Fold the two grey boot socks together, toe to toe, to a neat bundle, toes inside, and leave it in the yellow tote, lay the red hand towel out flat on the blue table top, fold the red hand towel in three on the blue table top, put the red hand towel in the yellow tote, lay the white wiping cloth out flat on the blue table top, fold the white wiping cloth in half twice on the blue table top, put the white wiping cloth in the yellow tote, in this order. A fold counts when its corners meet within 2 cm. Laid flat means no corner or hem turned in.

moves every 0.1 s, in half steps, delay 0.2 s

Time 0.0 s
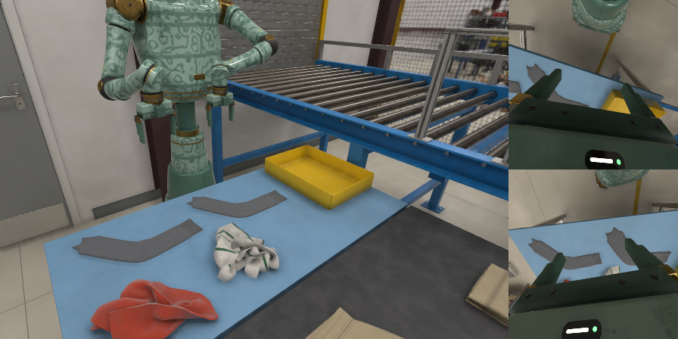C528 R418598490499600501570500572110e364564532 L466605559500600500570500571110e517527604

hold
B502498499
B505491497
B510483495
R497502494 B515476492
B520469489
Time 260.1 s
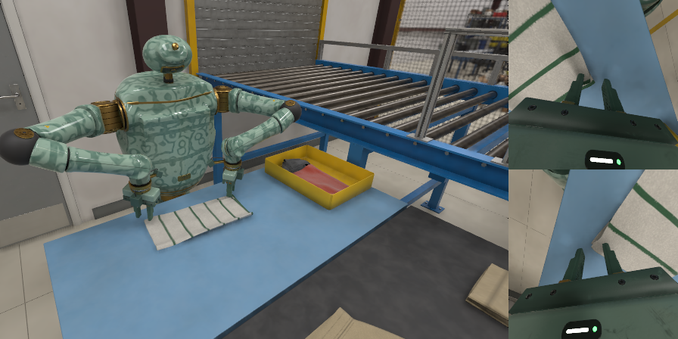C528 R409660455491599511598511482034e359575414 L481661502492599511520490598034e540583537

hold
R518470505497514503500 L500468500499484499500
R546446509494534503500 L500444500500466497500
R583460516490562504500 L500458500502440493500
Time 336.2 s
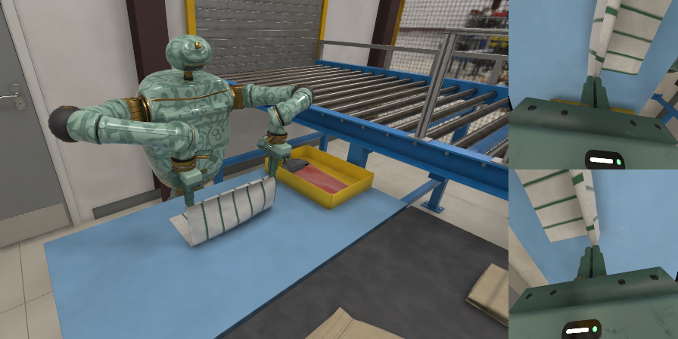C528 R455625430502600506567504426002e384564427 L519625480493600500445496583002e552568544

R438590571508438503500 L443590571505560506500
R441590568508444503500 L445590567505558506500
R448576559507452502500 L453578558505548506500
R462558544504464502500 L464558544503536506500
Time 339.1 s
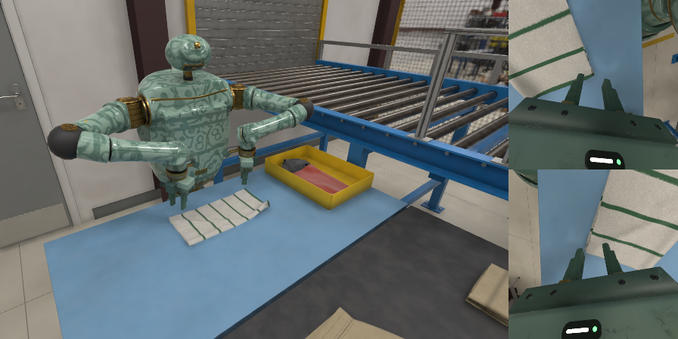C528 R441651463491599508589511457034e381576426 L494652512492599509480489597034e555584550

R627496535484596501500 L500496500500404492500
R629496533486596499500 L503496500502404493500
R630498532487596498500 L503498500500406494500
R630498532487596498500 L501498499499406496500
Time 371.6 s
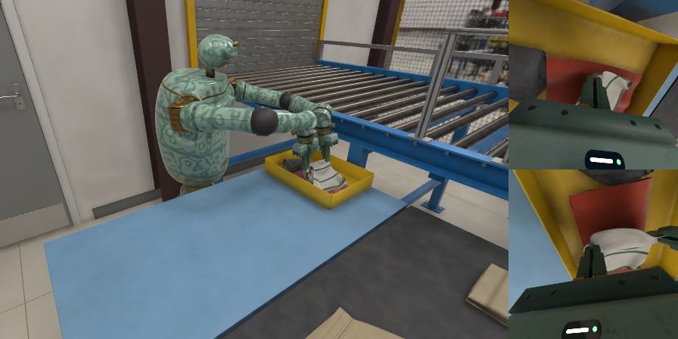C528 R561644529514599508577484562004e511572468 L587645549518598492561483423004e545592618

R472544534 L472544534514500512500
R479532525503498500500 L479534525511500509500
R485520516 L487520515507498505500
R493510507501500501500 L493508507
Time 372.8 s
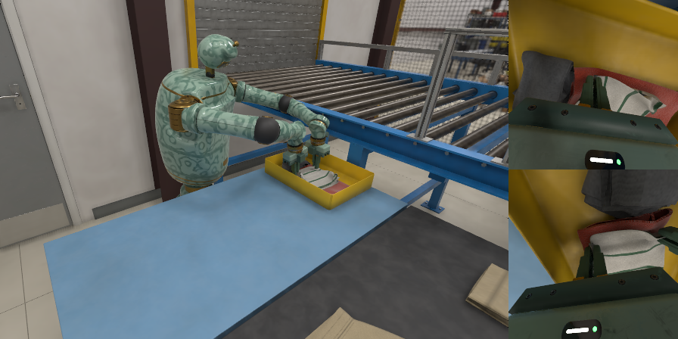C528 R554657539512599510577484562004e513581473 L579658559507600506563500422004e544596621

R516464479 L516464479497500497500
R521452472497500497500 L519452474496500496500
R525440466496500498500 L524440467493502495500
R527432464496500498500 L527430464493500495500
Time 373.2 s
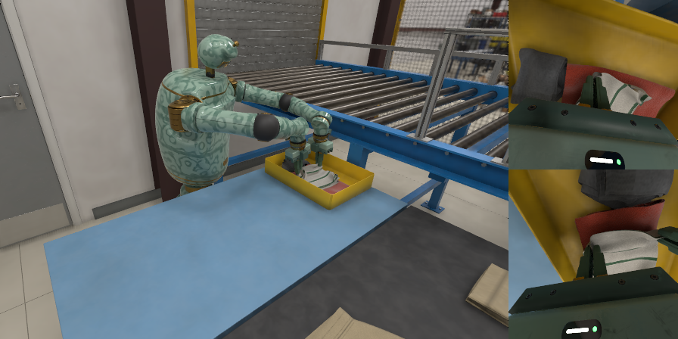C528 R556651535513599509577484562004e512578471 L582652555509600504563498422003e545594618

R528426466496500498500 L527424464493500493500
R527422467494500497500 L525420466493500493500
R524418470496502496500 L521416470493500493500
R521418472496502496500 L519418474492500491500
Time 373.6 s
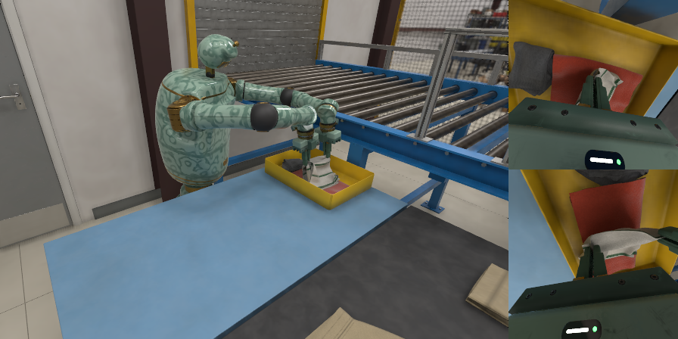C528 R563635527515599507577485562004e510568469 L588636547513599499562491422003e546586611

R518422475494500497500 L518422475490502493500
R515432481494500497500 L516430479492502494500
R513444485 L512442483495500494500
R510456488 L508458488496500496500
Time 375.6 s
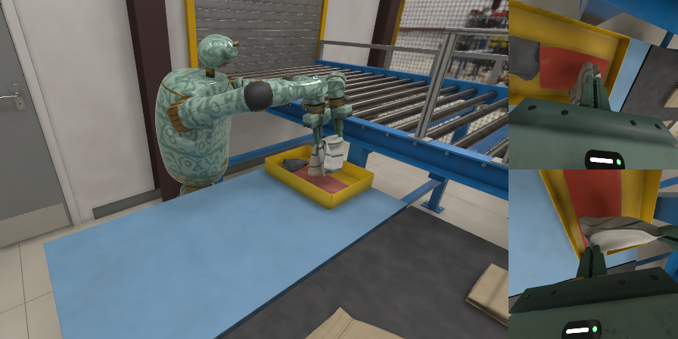C528 R569609519519598502577484562004e506552469 L595610539520597490560480423004e544570603

hold
hold
hold
hold
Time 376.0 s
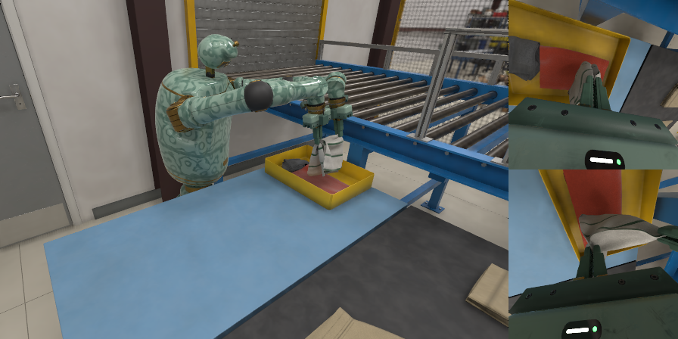C528 R569609519519598502577484562004e506552469 L595610539520597490560480423004e544570603

hold
hold
hold
hold
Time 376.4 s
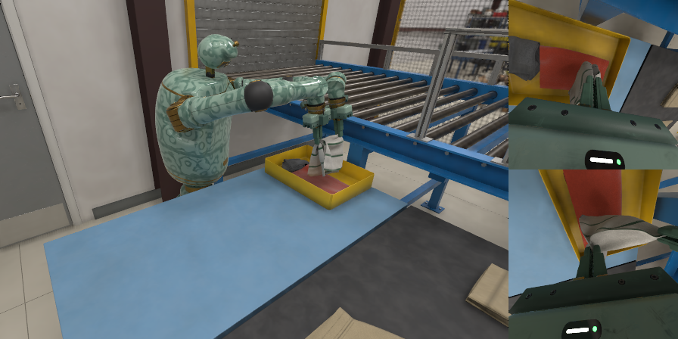C528 R569609519519598502577484562004e506552469 L595610539520597490560480423004e544570603

hold
hold
hold
hold
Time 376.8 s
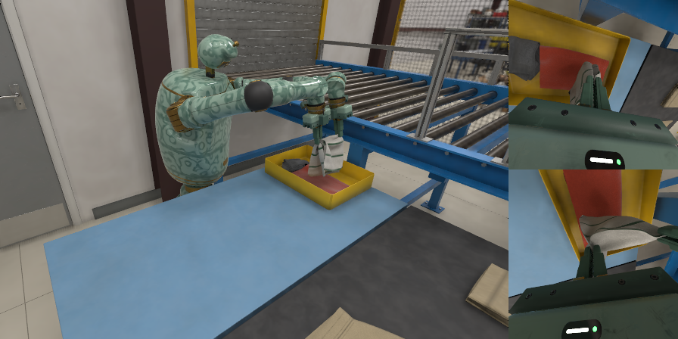C528 R569609519519598502577484562004e506552469 L595610539520597490560480423004e544570603

hold
hold
hold
hold
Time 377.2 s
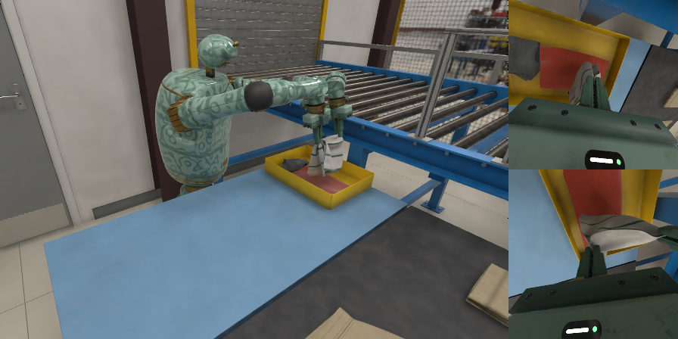C528 R569609519519598502577484562004e506552469 L595610539520597490560480423004e544570603

R497498500509498489500
R497500500521498478500
R497502500537496466500
R497500500550494454500
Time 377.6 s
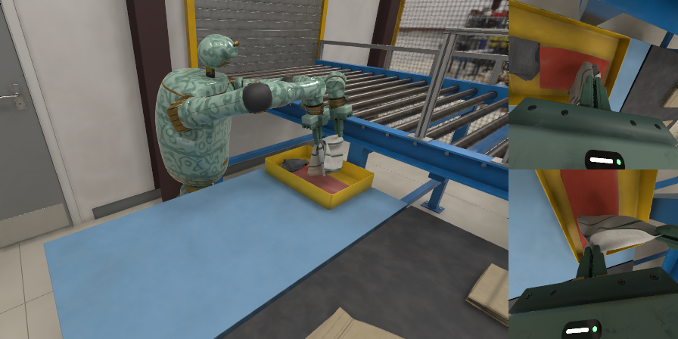C528 R569609519524597507575477562004e505553466 L595610539520597490560479423004e544570603

R496498501556494448500
R494498503553494451500
R496496501541496462500
R496496501526496476500
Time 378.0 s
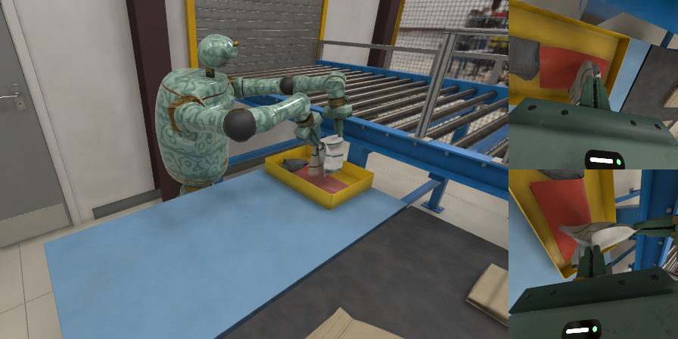C528 R569610518554575539558434548004e494568445 L595610539520597490560480423004e544570603

R499500501513498488500
hold
R499500501
hold
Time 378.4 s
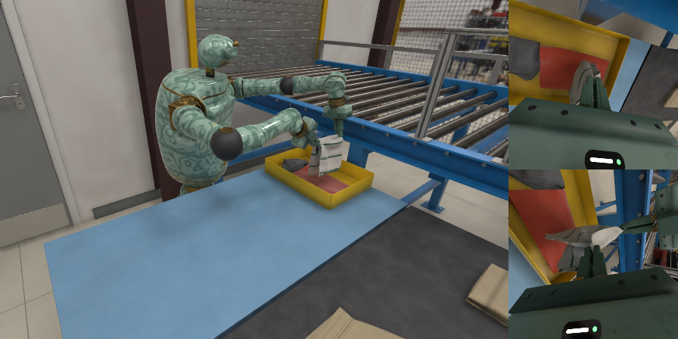C528 R569610518564558551545418536004e485579437 L595610539520597490560480423004e544570603

hold
hold
hold
hold
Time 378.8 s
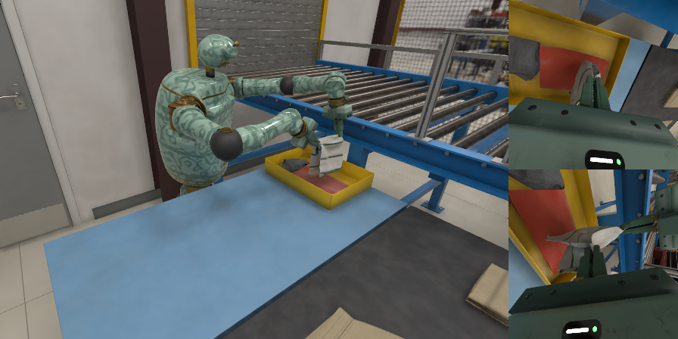C528 R569610518564558551545418536004e485579437 L595610539520597490560480423004e544570603

hold
hold
hold
hold
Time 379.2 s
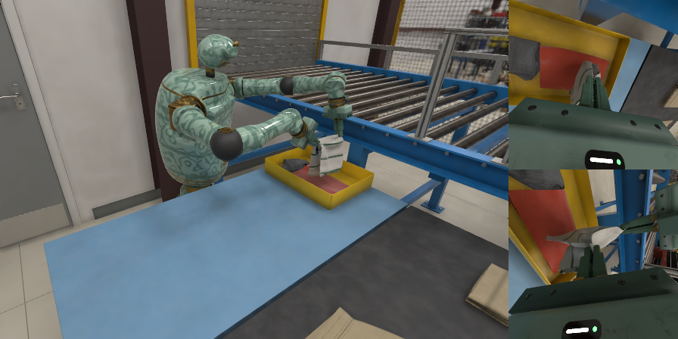C528 R569610518564558551545418536004e485579437 L595610539520597490560480423004e544570603

hold
hold
hold
hold
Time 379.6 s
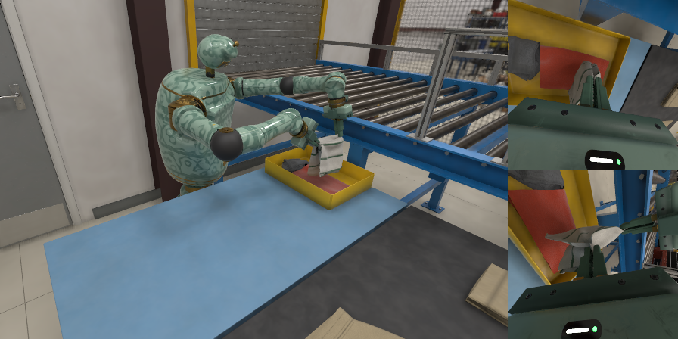C528 R569610518564558551545418536004e485579437 L595610539520597490560480423004e544570603

hold
hold
hold
hold
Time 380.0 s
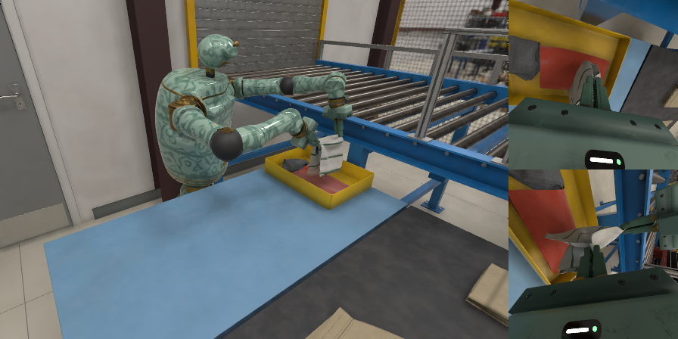C528 R569610518563558551545418536004e485579437 L595610539520597490560480423004e544570603

hold
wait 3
R500498497506506503500 L501500499497500500500
R503500494512512508500 L502500496496500498500
R506500492524518514500 L505500493495500494500e503516503
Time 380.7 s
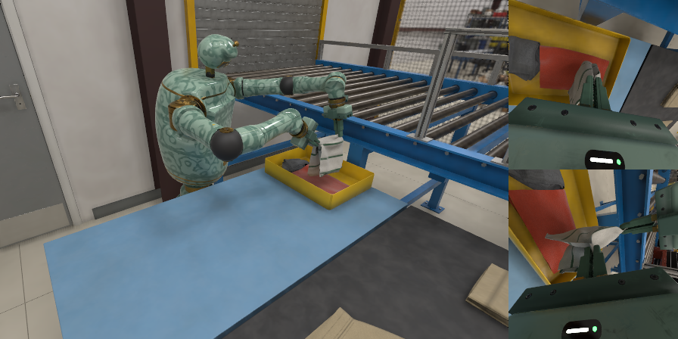C528 R569610518564558551546418536004e485579437 L595610539520597490560479423004e544570603

R508500488532524520500 L509500489493500493500
R509502483540532526500 L510502485490500493500
R514502479548538532500 L512502481488502490500
R514502479553540533500 L515502481489502488500
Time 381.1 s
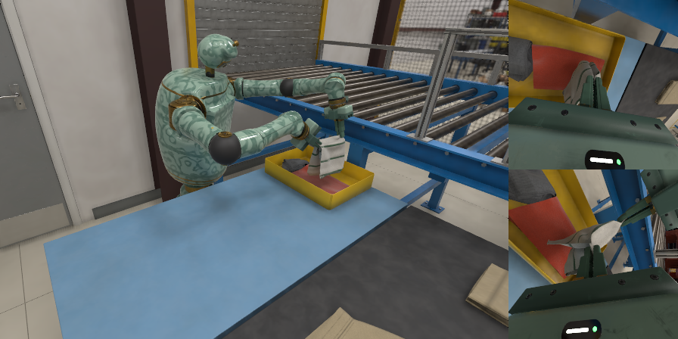C528 R570610516565556552560421511003e484582436 L597610537524596485560474424004e544572603

R513502482551538532500 L513502482488500490500
R512502483543532529500 L510500485489500491500
R509500486535526523500 L509500489492500494500
R505500490525518515500 L506500492495500494500
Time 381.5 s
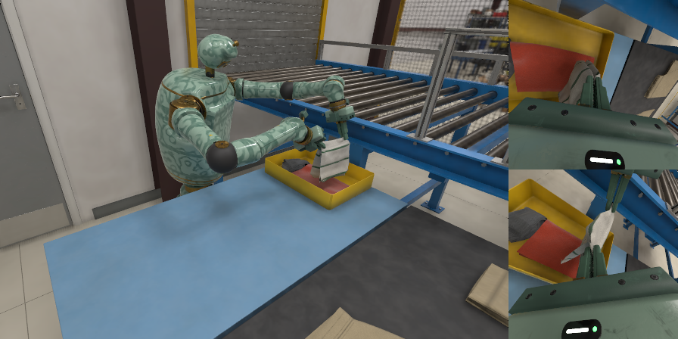C528 R574611511567551554574443463003e482589436 L600611532531592477557462427004e545576604

R503500494515510510500 L503500494496500496500
R501498499507506505500
hold
R497498500500500500500
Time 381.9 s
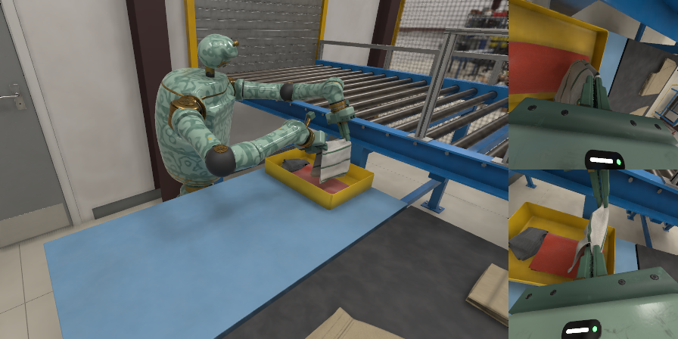C528 R575611509568550554574459446003e481592436 L601611531534590473555458428004e545578605

hold
hold
hold
hold
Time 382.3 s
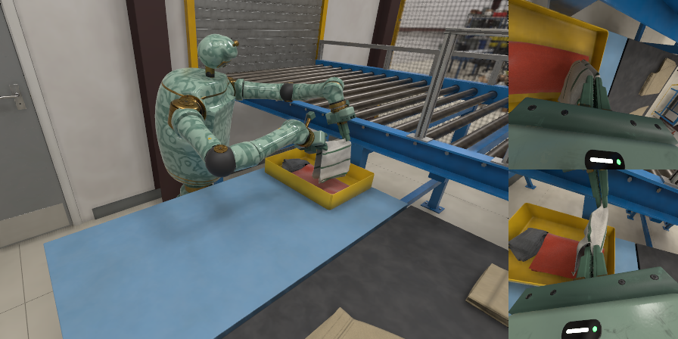C528 R575611509568550554573459446003e481592436 L601611531534590473555458428004e545578605

hold
hold
hold
hold
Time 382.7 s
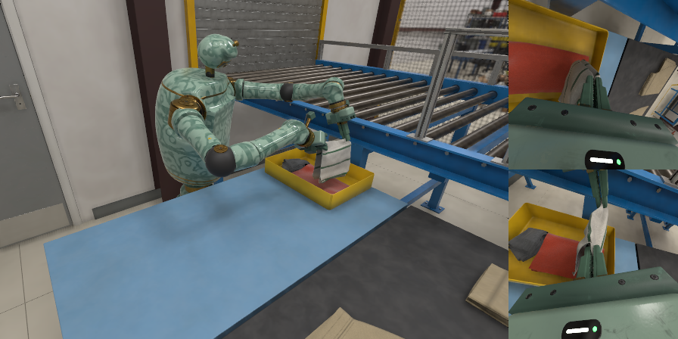C528 R575611509568550554573459446003e481592436 L601611531534590473555458428004e545578605

hold
hold
hold
hold
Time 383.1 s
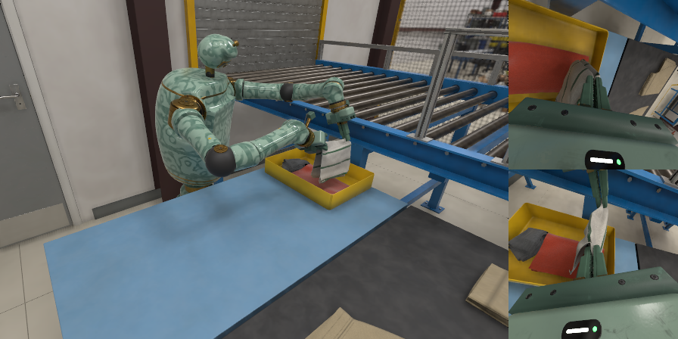C528 R575611509568550554573459446003e481592436 L601611531534590473555458428004e545578605

hold
hold
hold
hold
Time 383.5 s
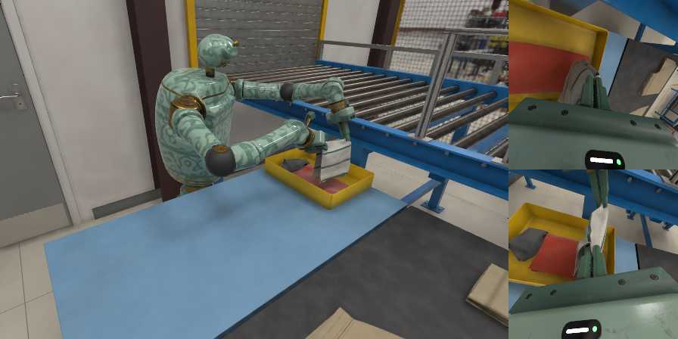C528 R575611509568550554573459446003e481592436 L601611531534590473555458428004e545578605

hold
hold
hold
hold
R504500496 L503500497497500497500
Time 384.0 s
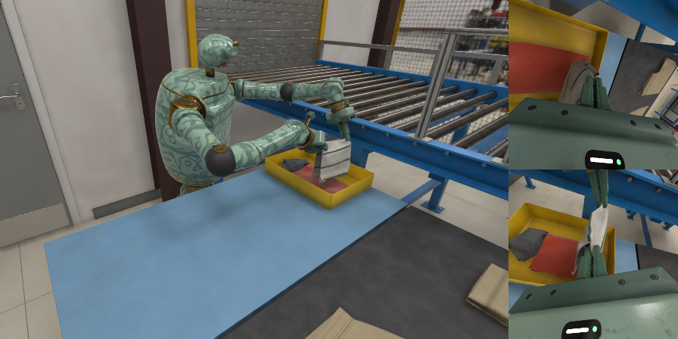C528 R575611509568550554573459446003e481592436 L601611531534590473555458428004e545578605

R510504490 L506502495496500496500
R516506485 L510506490496500493500
R523508478 L515510486493500490500
R529514473 L519514482490500490500
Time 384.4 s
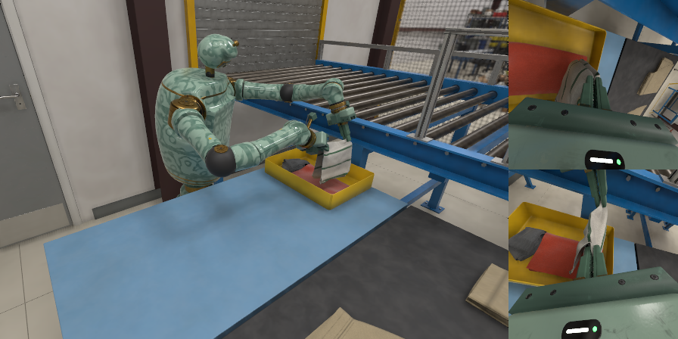C528 R576612508568550554573459446003e481592436 L602612530536589471554455429003e545579605

R532520473 L520520484491500487500
R528526477497498500500 L516526488492500488500
R519530485496498498500 L510530493495500491500e501516510
R504532499492496497500 L501532504
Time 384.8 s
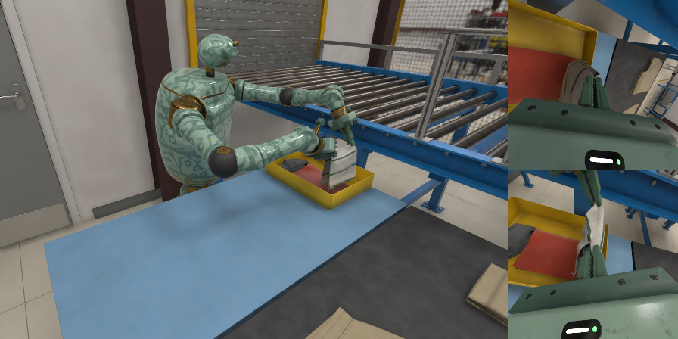C528 R583616502567550554574459446003e483593437 L607616526543584466550447432003e545584604

R493532510489494497500 L492534515501500499500
R482532522485492498500 L485534522504500502500
R475532532482490498500 L479532528506498503500
R469530537477488499500 L475530532508498503500
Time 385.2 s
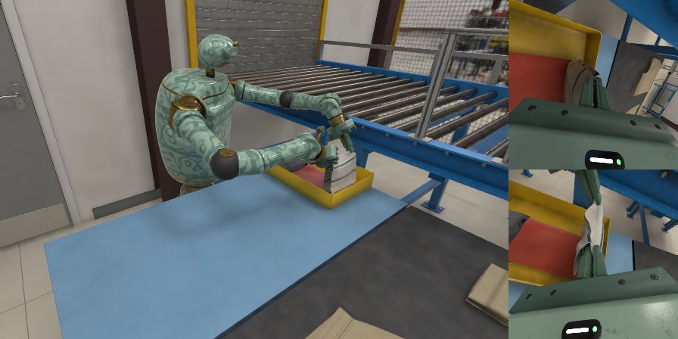C528 R584623502566553553575454453003e484596438 L606624528545582466549445432003e545588607

R467528538475486499500 L475528534510498505500
R467526538472482499500 L475528534511498506500
R469528537472482502500 L475530534512498508500
R470532536472482502500 L476532533512498510500
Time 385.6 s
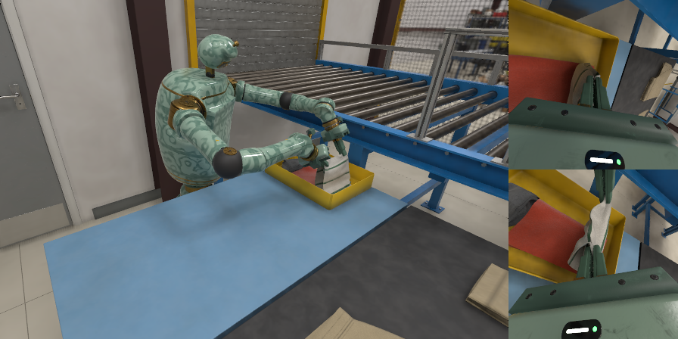C528 R577630511562561550578446470003e485595439 L601631535543585472551451430003e545591614

R470534536472480502500 L476534530512498510500
R470536533472480502500 L476534530512498510500
R470536533473478503500 L478536532514500512500
R473536533473478506500 L476536530514500512500
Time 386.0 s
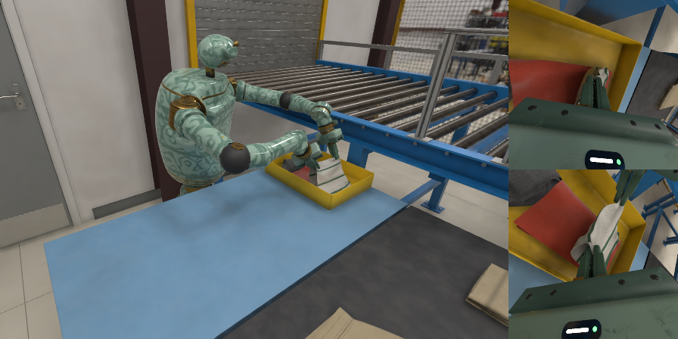C528 R571638519554572543582443494003e490593443 L596638542538591480555461426003e545592618

R475534532473478506500 L476534530514498512500
R472532531474478505500 L476532530515498510500
R472530531476478506500 L476530530515498510500
R475530532474476508500 L476528530512498510500
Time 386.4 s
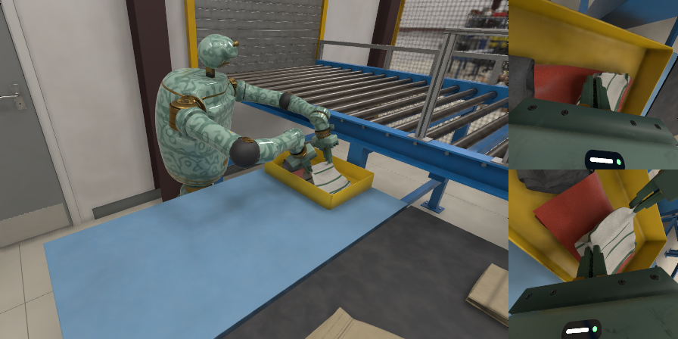C528 R565646526545582536582447520003e497591449 L591646549529595490559474423003e545593620

R475528532477476508500 L479528530512498510500
R475526529480478508500 L479526528512498510500
R478522526480480508500 L479522525511498509500
R481518523484482506500 L482518522510498507500
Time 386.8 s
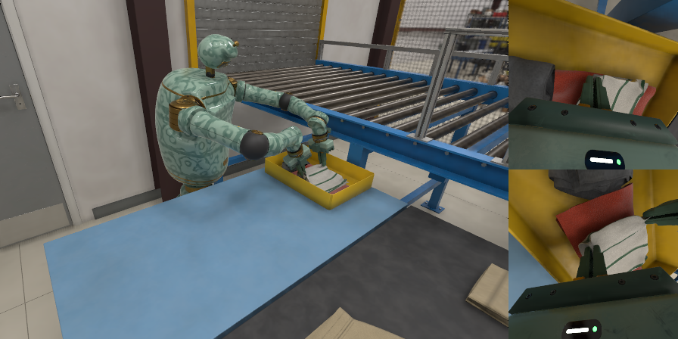C528 R560653534534590528579457543003e504588457 L586653555522598500561487422003e545594621

R484514521488484505500 L487516518508500506500
R488510514491490505500 L491510511506500503500
R493506507494494503500 L493506507503498503500
R496502504499496501500
